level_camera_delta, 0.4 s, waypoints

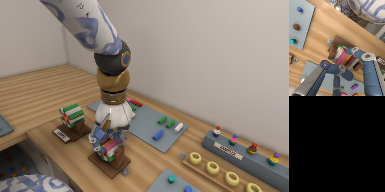R -58 347 340, 0 100 0, -79 0 62, 50, tips 0 29 102, 31 17 147, -31 18 147. Base. Camera 1252, 3 48 88, 100 -7 0

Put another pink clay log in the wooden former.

R500500500500500500506i504502500m496502500 B500500500
